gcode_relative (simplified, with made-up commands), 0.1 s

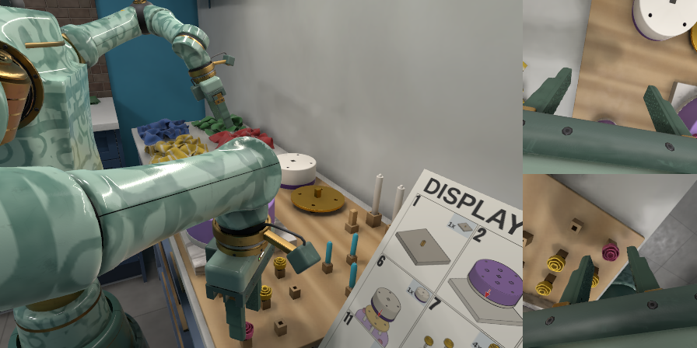R 342 -387 69, 0 0 -100, -63 -77 0, 42. L 447 190 192, 34 3 -94, 9 -100 0, 91. Base. Camera 256 -721 431, 29 87 -40, 95 -32 -1

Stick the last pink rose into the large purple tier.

T1 G91 G1 X0.3 Y-0.3 Z-8.6
